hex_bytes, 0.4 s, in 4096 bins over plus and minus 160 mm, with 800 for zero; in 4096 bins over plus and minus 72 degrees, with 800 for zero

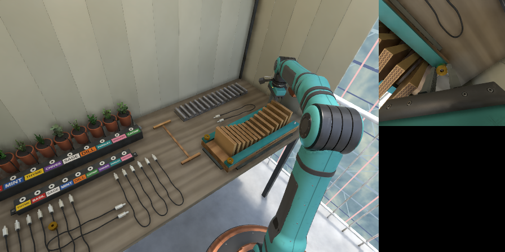R 459 739 930, -1 100 0, -6 0 100, 25. Base. Camera 805, 2 70 71, 100 -3 0

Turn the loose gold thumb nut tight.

8017FD80180480A9D0FF5800800800
